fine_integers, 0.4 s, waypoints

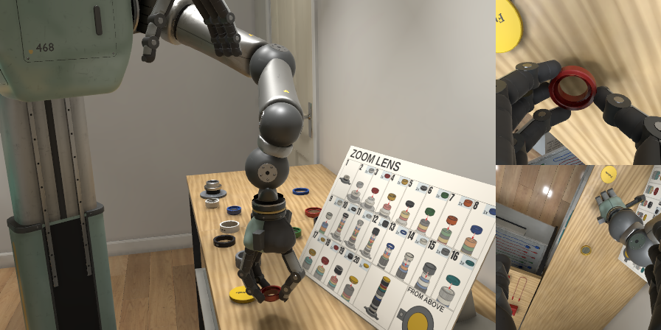R 515 44 1348, 0 0 -100, 0 100 0, 126, tips 0 -75 145, 23 74 147, 0 74 147, -23 74 147. L 569 149 908, 1 0 -100, 93 38 1, 36, tips 0 22 143, 23 -24 146, 0 -32 147, -23 -13 143. Base. Camera 1216 -419 1363, -75 61 -24, 64 77 -5
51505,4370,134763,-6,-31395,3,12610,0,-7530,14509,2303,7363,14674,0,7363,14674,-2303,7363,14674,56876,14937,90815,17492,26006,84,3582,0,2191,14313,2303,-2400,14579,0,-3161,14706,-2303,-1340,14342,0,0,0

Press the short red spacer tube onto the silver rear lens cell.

51471,4463,134777,-9,-31386,11,12610,0,-7528,14510,2303,7360,14675,0,7360,14675,-2303,7360,14675,46101,24348,92206,17544,26084,-22,2140,0,-116,13312,2303,-957,14153,0,-665,14008,-2303,-1237,14314,-12,10,1
